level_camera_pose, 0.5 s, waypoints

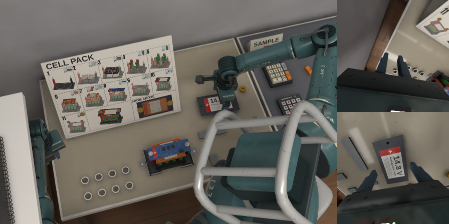R 206 1297 687, 0 100 -1, -20 1 98, 92. L -346 1226 438, 0 100 -1, 86 0 50, 26. Base. Camera 2144, 1 90 44, 100 -2 0
R552824422500600499480501598092 L413807359500600499586500550026 B500500500

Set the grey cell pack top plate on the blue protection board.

R551830422 L413807360500600499586500551026
